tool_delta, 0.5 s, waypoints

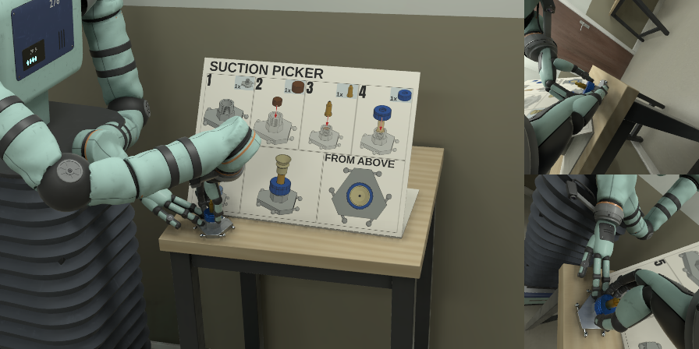R -130 790 1414, 0 100 0, -44 0 90, 31, tips 12 17 105, 20 61 105, 5 60 105. L -221 842 1458, 19 97 18, -93 11 35, 25, tips 47 -87 63, 22 -121 81, 3 -129 86. Base. Camera 827, -2 45 89, 100 5 0

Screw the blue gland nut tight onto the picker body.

R499499501499500620482t502514498i500496500m500492498 L500505517488497503485i505529520m501515514 B500500500
